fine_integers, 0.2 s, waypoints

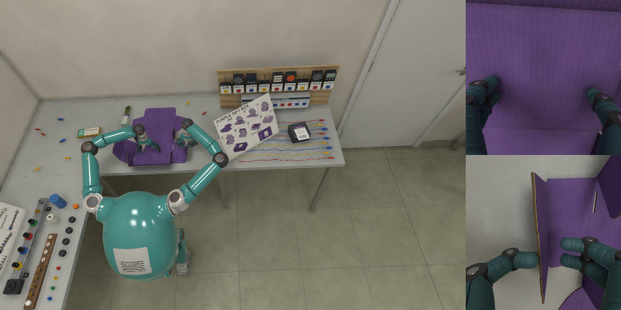R 526 -241 64, 1 17 -99, 0 99 17, 25, tips 0 -14 119, 12 28 130, -12 28 131. L 537 25 18, 1 0 -100, 0 100 0, 116, tips 0 67 146, 12 -67 147, -12 -66 147. Base. Camera -598 -570 1646, 55 2 -83, -2 -100 -4
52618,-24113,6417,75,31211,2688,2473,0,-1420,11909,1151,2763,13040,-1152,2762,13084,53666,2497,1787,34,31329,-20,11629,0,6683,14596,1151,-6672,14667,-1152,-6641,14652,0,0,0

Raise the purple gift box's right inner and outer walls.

52851,-23901,5735,85,31315,2838,3433,0,-2534,12981,1152,2788,13049,-1152,2766,13002,53571,2400,-344,56,31449,-238,10143,0,5184,14896,1152,-6559,14779,-1151,-6603,14663,11,5,-6
